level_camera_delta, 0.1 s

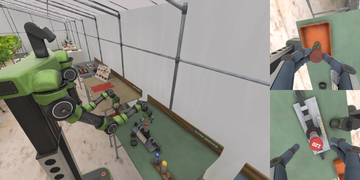R 89 865 886, -8 100 -4, -95 -9 -31, 83, tips 0 -51 145, 12 50 147, -12 50 146. L -241 875 1141, -7 100 -3, 95 8 31, 25, tips 0 26 144, 12 -16 146, -12 -17 146. Base. Camera 1051, -1 49 87, 100 3 0

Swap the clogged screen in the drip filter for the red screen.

R498481498500500500501t500500500i500500500m500500500 L500500500500500500485t500465483i500530484m500529486 B500500500
